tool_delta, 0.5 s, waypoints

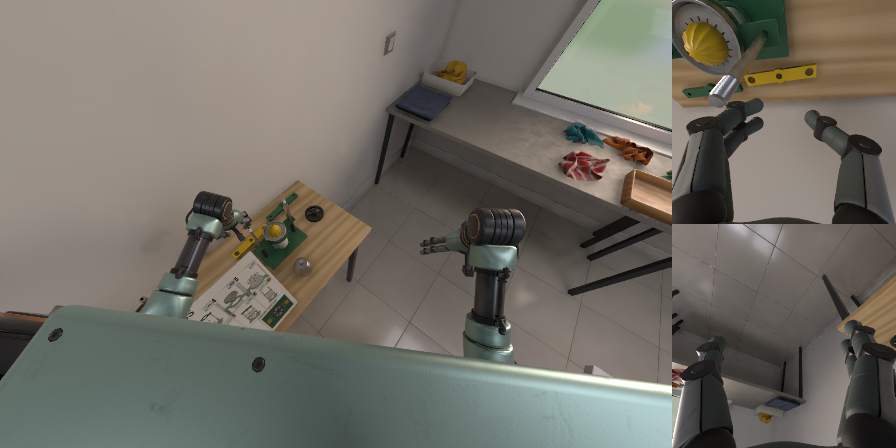R 328 580 277, 14 96 26, -98 11 13, 126, tips 0 -75 146, 12 74 147, -12 74 147. L -355 682 407, -18 94 28, -76 5 -65, 46, tips 0 32 145, 12 -31 147, -12 -31 146. Base. Camera 892, 0 85 53, 100 0 0

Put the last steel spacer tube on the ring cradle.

R500499500500500500500t500500500i500500500m500500500 L491621514467490425501t500500500i500500500m500499500 B500500500
